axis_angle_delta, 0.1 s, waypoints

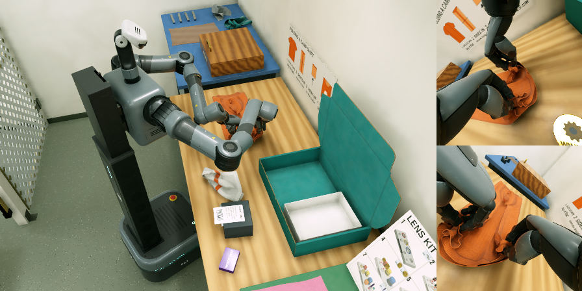R 510 -258 62, -2 0 -100, 49 87 -1, 1, tips 17 40 122, 24 58 124, 6 58 124, -13 53 121. L 403 -215 60, -1 0 -100, -100 -9 1, 0, tips 16 -43 121, 24 -56 124, 6 -56 123, -13 -53 121. Base. Camera -358 -1244 1214, 39 61 -69, 81 -59 -6

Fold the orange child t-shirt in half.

right position: 0.3 0.3 1.8; rotation: 0.04 -0.25 0.97 1.1; gripper: 0.0; thumb: 0.4 2.5 -1.2; index: -0.1 -1.5 -0.6; middle: 0.0 -0.9 -0.4; ring: 0.0 0.1 0.0
left position: 0.9 0.9 1.9; rotation: 0.15 -0.02 -0.99 2.0; thumb: 0.5 -2.3 -1.1; index: -0.1 1.5 -0.7; middle: 0.0 0.7 -0.3; ring: 0.0 0.0 0.0
base: 0.0 0.0 0.0
